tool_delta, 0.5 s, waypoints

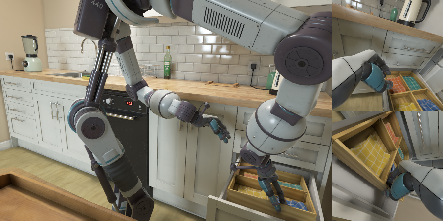R 449 555 712, 30 81 -50, 56 28 78, 1, tips 23 46 153, 32 67 155, 5 69 153. L 303 389 987, 66 70 -28, -40 2 -92, 21, tips 22 -37 154, 30 -78 155, 6 -79 154. Base. Camera 1128, 1 25 97, 100 -3 0

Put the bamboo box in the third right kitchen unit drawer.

R511509516494501504499t500528488i497482492m501496499 L501500499500500500499t500500500i500500499m500500500 B500500500
